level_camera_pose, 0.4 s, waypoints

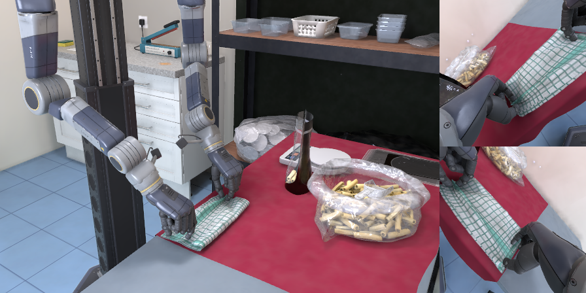R -98 607 849, 0 100 0, 97 0 -25, 21, tips 15 21 125, 15 71 125, 6 44 74, -10 40 66, -22 39 59. L 19 609 1035, 0 100 0, -75 0 66, 0, tips 16 -37 122, 16 -58 123, 7 -44 68, -10 -40 61, -21 -40 55. Camera 624, 0 40 92, 100 -1 0
R475652462500600500597500475021t500500500i500500500m500500500r500500500l500500500 L505652509500600500425500566000t500500500i500500500m500500500r500500500l500500500

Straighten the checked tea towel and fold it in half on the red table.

R475653463499600500597501475026t498495501i500500501l501500501 L505653509499600501425499566010t499508502i499491503m500500499r500499501l500500499
